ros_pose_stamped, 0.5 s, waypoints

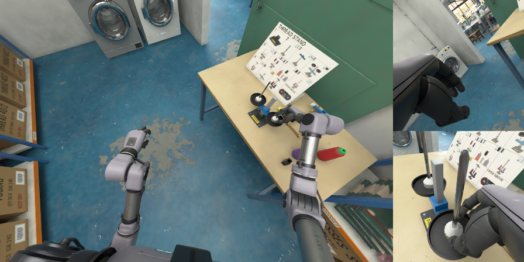R 627 -367 112, 2 45 -89, 98 -19 -8, 12, tips 14 28 124, 22 66 126, 5 45 63, -12 43 55, -28 40 51. L 409 291 120, 43 6 -90, -90 -4 -43, 25, tips 15 -27 124, 22 -67 125, 5 -67 125, -11 -40 66, -27 -38 59. Base. Head 9 67. Camera 218 9 739, 39 6 -92, 16 -99 0
right_pose: {position: {x: 0.6265, y: -0.3667, z: 0.1117}, orientation: {x: -0.754, y: -0.613, z: -0.155, w: 0.175}}
right_gripper: {position: 0.0119}
right_thumb: {thumb_x: 0.0135, thumb_y: 0.0283, thumb_z: 0.1239}
right_index: {index_x: 0.0221, index_y: 0.0656, index_z: 0.1257}
right_middle: {middle_x: 0.0050, middle_y: 0.0450, middle_z: 0.0627}
right_ring: {ring_x: -0.0118, ring_y: 0.0435, ring_z: 0.0553}
right_little: {little_x: -0.0277, little_y: 0.0400, little_z: 0.0507}
left_pose: {position: {x: 0.4088, y: 0.2909, z: 0.1197}, orientation: {x: -0.708, y: 0.671, z: -0.138, w: 0.171}}
left_gripper: {position: 0.0247}
left_thumb: {thumb_x: 0.0145, thumb_y: -0.0270, thumb_z: 0.1242}
left_index: {index_x: 0.0222, index_y: -0.0668, index_z: 0.1253}
left_middle: {middle_x: 0.0050, middle_y: -0.0665, middle_z: 0.1254}
left_ring: {ring_x: -0.0113, ring_y: -0.0402, ring_z: 0.0662}
left_little: {little_x: -0.0270, little_y: -0.0376, little_z: 0.0592}
base: {forward: 0.0000, left: 0.0000, turn_left: 0.000}
head: {pan: 0.160, tilt: 1.163}

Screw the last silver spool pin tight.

right_pose: {position: {x: 0.6233, y: -0.3638, z: 0.1121}, orientation: {x: -0.853, y: -0.465, z: -0.187, w: 0.143}}
right_gripper: {position: 0.0000}
right_thumb: {thumb_x: 0.0224, thumb_y: 0.0668, thumb_z: 0.1056}
right_index: {index_x: 0.0191, index_y: 0.0259, index_z: 0.1036}
right_middle: {middle_x: 0.0050, middle_y: 0.0450, middle_z: 0.0626}
right_ring: {ring_x: -0.0116, ring_y: 0.0426, ring_z: 0.0557}
right_little: {little_x: -0.0274, little_y: 0.0395, little_z: 0.0507}
left_pose: {position: {x: 0.4085, y: 0.2907, z: 0.1199}, orientation: {x: -0.708, y: 0.671, z: -0.138, w: 0.171}}
left_gripper: {position: 0.0245}
left_thumb: {thumb_x: 0.0146, thumb_y: -0.0269, thumb_z: 0.1242}
left_index: {index_x: 0.0219, index_y: -0.0668, index_z: 0.1253}
left_middle: {middle_x: 0.0050, middle_y: -0.0666, middle_z: 0.1253}
left_ring: {ring_x: -0.0116, ring_y: -0.0408, ring_z: 0.0656}
left_little: {little_x: -0.0271, little_y: -0.0375, little_z: 0.0593}
base: {forward: 0.0000, left: 0.0001, turn_left: 0.000}
